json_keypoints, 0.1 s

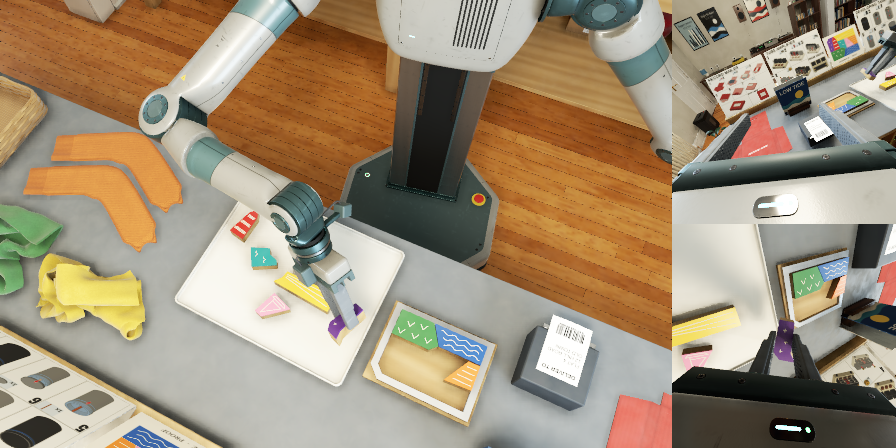R 637 -65 117, 35 39 -85, 44 73 52, 30. L 453 483 342, 88 -34 -33, -42 -89 -19, 128. Base. Camera 905 39 1115, -40 -16 -90, -27 96 -4
{"right": {"points": [595.0, -111.8, 219.4, 626.4, -83.3, 104.5, 648.4, -46.7, 130.4]}, "left": {"points": [347.9, 524.5, 381.6, 422.3, 417.4, 328.0, 484.3, 548.9, 355.6]}, "base": [0.0, 0.0, 0.000]}

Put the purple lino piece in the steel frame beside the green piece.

{"right": {"points": [624.0, -55.9, 226.7, 639.1, -46.0, 106.2, 654.2, -9.2, 118.3]}, "left": {"points": [347.9, 524.9, 381.2, 422.2, 417.8, 327.7, 484.3, 549.2, 355.4]}}
